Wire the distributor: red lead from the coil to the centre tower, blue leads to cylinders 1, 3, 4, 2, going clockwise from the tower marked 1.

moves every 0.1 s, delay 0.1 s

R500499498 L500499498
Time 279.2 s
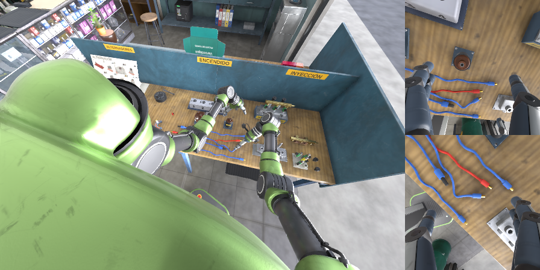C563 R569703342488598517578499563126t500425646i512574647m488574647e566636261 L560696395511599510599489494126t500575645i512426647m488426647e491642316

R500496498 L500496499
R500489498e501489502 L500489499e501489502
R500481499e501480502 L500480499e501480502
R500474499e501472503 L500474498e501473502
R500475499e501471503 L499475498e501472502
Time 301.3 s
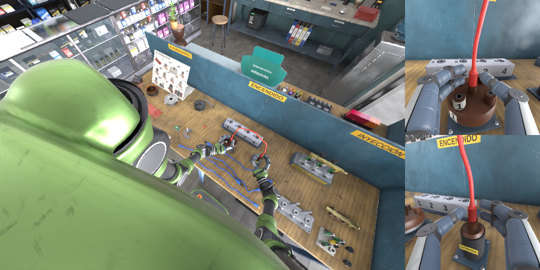C563 R600718320531502595595493469026t500478646i512521646m488521646e557657212 L553722356575506566566503425027t500522646i512479647m488479647e468657280

R495478470491499504500t500501500i500499500 L473479469494504508500t500499500m500501500
R499475468488499505500 L471477464492506510500
R505474468485499506500 L471479462490507513500
R511474468482498507500 L473481465489508515500
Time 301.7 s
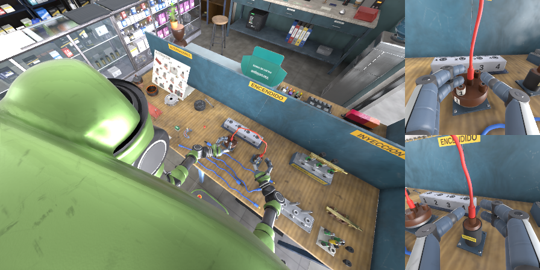C563 R599712312530512595595494471027t500478645i512521646m488521646e548658202 L546717348577515562563504422027t500523646i512479646m488478646e460657265

R518474468480498508500 L476485475488508516500
R522475467479498508500 L479487489487509516500
R525475467479498508500 L483489509487509516500
R526476467480499508500 L486490526487508516500
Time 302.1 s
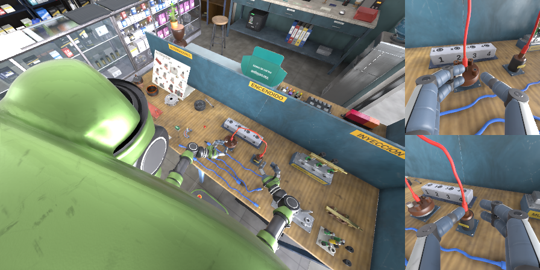C563 R603704302526533591597496474026t500478646i512521646m488521646e541657197 L538712340578536552554504416027t500523646i512479646m488479646e456655253

R524478471482499507500 L489491536489507515500
R520482476485499506500 L492492537490506512500
R513488484490499504500 L495495526493504508500
L497497514
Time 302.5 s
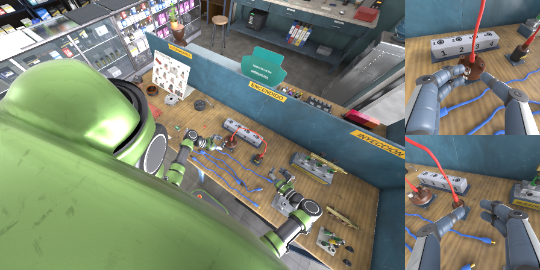C563 R610697292521553582597499476026t500478646i512521646m488521646e541657199 L534709348574554540547501412027t500523646i512479646m488479646e460657261

L498498504499501502500
hold
hold
hold
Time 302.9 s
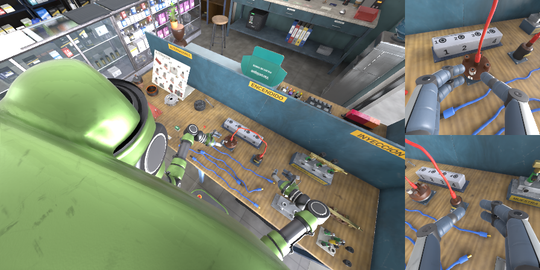C563 R612696289519557580597500476026t500478646i512521646m488521646e542657200 L533709351573558536545500411027t500522646i512479646m488479646e462657266

hold
L500500500
B500505500
B500513500
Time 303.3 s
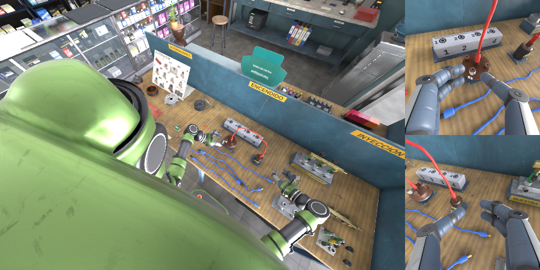C563 R612696289519557580597500477026t500478646i512521646m488521646e542657200 L533709352573558536545500411027t500522646i512479646m488479646e462657266

B500523500
B499532500
B499541500
B499549500
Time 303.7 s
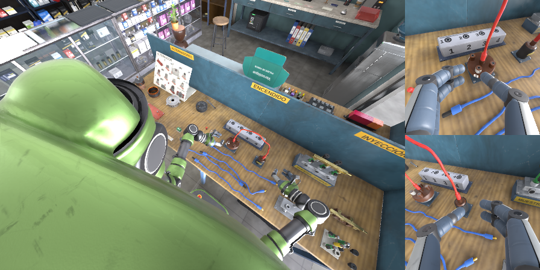C563 R611696290519557580597501477026t500478646i512521646m488521646e540657201 L532709352572558537545501411027t500523646i512479646m488479646e460657267

B500555501
B499560501
B499564500
B499567500
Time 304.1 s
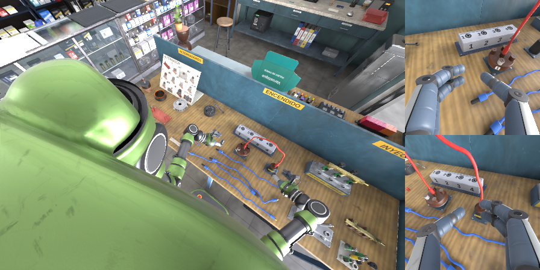C563 R612696290519557580597500477026t500478646i512521646m488521646e542657200 L533709352573558537545500411027t500522646i512479646m488479646e462657266

B500569500
B499569500
B499567500
B499564501
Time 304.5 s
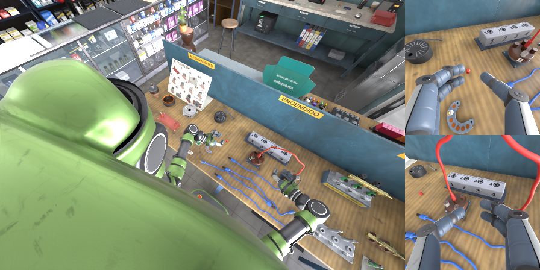C563 R612696289519557580597500477026t500478646i512521646m488521646e542657200 L533709352573558536545500411027t500522646i512479646m488479646e462657266

B500560501
R501500498500500500500 B499555500
B499548500
B499540500
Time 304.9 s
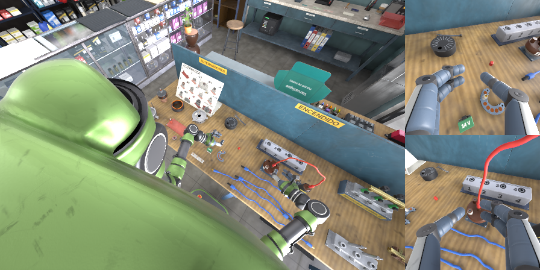C563 R612696289519557580597500476026t500478646i512521646m488521646e543657199 L534709351573558536545500411027t500522646i512479646m488479646e463657265

B500532500
B500523500
B500514500
hold
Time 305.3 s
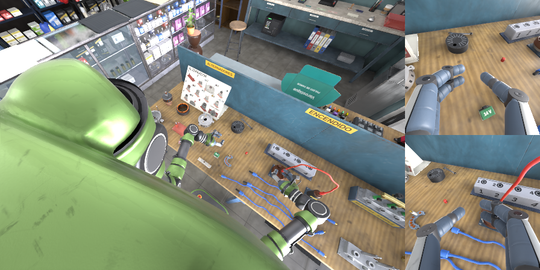C563 R612696289519557580597500476026t500478646i512521646m488521646e544657199 L534709351573558536545500411027t500522646i512479646m488479646e463657265

hold
hold
hold
hold
